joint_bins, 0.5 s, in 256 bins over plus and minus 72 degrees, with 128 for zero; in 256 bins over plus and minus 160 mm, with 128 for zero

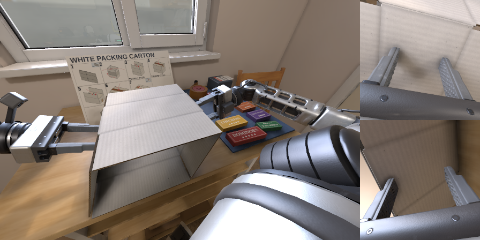R joints 120 115 -119 112 -30 71 9, 318 -334 116, 35 90 -27, -10 -25 -96, 70. L joints 60 23 -49 85 119 -77 -61, 431 -36 122, -33 -88 -35, -93 36 0, 60. Torso joints 233. Base. Head -42 38. Camera 104 -57 359, 59 -53 -62, -67 -74 0

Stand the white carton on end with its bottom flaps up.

129 116 104 138 163 100 96 163 118 131 140 118 146 120 113 139 128 128 128 128 128 128
